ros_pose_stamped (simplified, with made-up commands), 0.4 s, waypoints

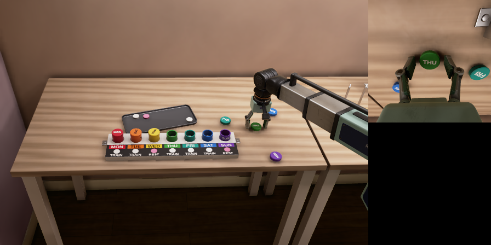R 374 -576 870, 0 0 -100, 100 2 0, 63. Base. Camera 753 573 1842, -5 -77 -64, -100 4 3
pose: {position: {x: 0.3744, y: -0.5757, z: 0.8696}, orientation: {x: 0.700, y: 0.714, z: 0.002, w: 0.001}}
gripper: {position: 0.0631}
base: {forward: 0.0000, left: 0.0000, turn_left: 0.000}

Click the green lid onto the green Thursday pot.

pose: {position: {x: 0.3746, y: -0.5757, z: 0.8692}, orientation: {x: 0.703, y: 0.711, z: 0.002, w: 0.001}}
gripper: {position: 0.0341}
base: {forward: 0.0002, left: 0.0000, turn_left: 0.000}
